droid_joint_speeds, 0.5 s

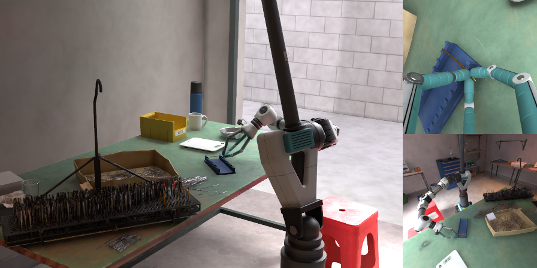R joints 76 61 -55 64 -61 72 -74, 752 -331 32, 32 67 -67, -29 -60 -74, 1, tips 0 -6 199, 7 3 200, -7 3 200. Torso joints 134. Base. Camera -1056 1460 843, 71 -65 -27, -67 -74 1

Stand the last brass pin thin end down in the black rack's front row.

[0.09, 0.01, 0.01, 0.03, -0.03, 0.07, 0.09, 1.00, 0.000, 0.000, 0.000, 0.000, 0.000, 0.000, -0.001, 0.002, 0.000, 0.000, 0.000, 0.000, 0.000]
